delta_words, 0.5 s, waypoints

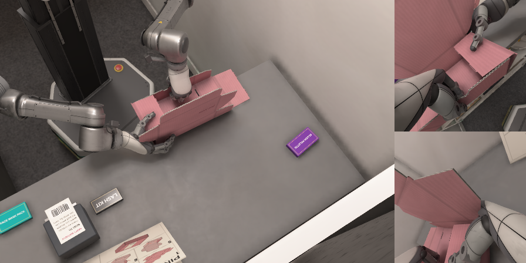R -54 1247 546, 63 25 74, 63 40 -67, 79, tips 11 2 134, 25 96 136, 6 99 135, -11 100 131. L -21 1285 697, -16 95 27, -40 -31 86, 0, tips 17 -40 134, 24 -54 134, 6 -53 131, -11 -51 130. Base. Camera 2170, 5 92 39, 100 -5 0

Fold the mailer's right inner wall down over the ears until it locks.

R right 1 up 1 away 4 cw 3 tipright 1 close 1t500500500i500500500m500500500r500498500 L up 1 near 1 tipaway 0t500467485i498513494m499510494r499503498 B500500500
